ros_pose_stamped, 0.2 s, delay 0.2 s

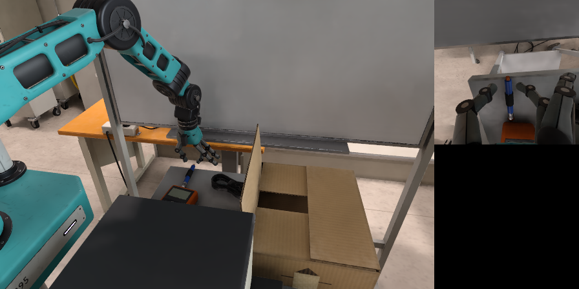R 232 538 726, 0 0 -100, 100 -1 0, 29, tips 0 -23 122, 19 84 111, 0 21 123, -19 85 109. Camera 509 -192 1270, -21 82 -53, 97 23 -4
pose: {position: {x: 0.2323, y: 0.5378, z: 0.7264}, orientation: {x: 0.712, y: 0.702, z: 0.001, w: 0.000}}
gripper: {position: 0.0294}
thumb: {thumb_x: 0.0000, thumb_y: -0.0229, thumb_z: 0.1219}
index: {index_x: 0.0193, index_y: 0.0836, index_z: 0.1108}
middle: {middle_x: 0.0000, middle_y: 0.0213, middle_z: 0.1230}
ring: {ring_x: -0.0193, ring_y: 0.0854, ring_z: 0.1093}

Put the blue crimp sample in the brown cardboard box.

pose: {position: {x: 0.2331, y: 0.5306, z: 0.7208}, orientation: {x: 0.709, y: 0.705, z: 0.001, w: 0.000}}
gripper: {position: 0.0302}
thumb: {thumb_x: 0.0000, thumb_y: -0.0227, thumb_z: 0.1219}
index: {index_x: 0.0193, index_y: 0.0865, index_z: 0.1079}
middle: {middle_x: 0.0000, middle_y: 0.0213, middle_z: 0.1231}
ring: {ring_x: -0.0193, ring_y: 0.0865, ring_z: 0.1082}
